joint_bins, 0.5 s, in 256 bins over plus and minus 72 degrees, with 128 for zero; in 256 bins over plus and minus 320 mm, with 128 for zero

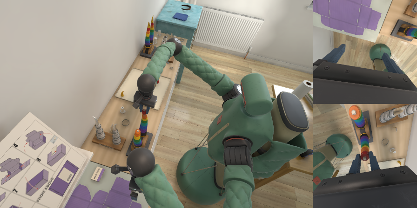R joints 112 14 -82 98 -67 99 1, 627 152 316, 0 0 -100, 100 -6 0, 25. L joints 143 79 -109 113 113 -116 38, 544 524 349, 0 0 -100, 0 -100 0, 110. Torso joints 457. Base. Camera 502 732 1102, 7 -63 -77, -97 -23 10

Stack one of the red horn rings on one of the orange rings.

127 128 128 129 127 127 128 0 128 128 128 128 128 128 128 255 128 128 128 128
